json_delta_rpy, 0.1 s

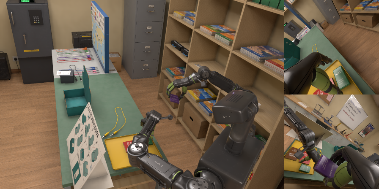R 463 -295 1177, 20 17 -96, 75 61 26, 50, tips 15 12 124, 21 77 125, 4 77 126, -12 77 121, -28 72 109. L 532 -181 938, -1 -1 -100, -77 64 0, 92, tips 15 8 124, 21 -97 127, 4 -102 125, -13 -102 122, -28 -100 104. Base. Camera -80 778 1899, 50 -69 -52, -78 -62 7

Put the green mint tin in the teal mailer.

{"right": {"grip": 0.36}, "left": {"position": {"x": 1.5, "y": 0.0, "z": -4.7}, "grip": 0.97}}
